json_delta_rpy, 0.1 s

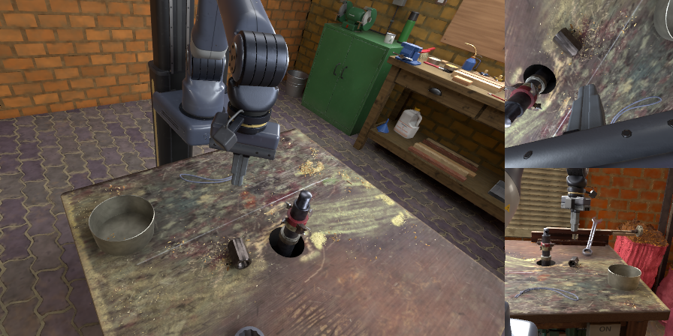R 535 -218 183, 0 0 -100, -71 -71 0, 0. Camera 822 -488 529, -54 57 -62, 62 77 16

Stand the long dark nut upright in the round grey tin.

{"arm": {"position": {"x": 1.2, "y": -1.1, "z": -3.2}, "rotation": {"roll": -0.8, "pitch": -1.0, "yaw": 0.3}, "grip": 0.36}}
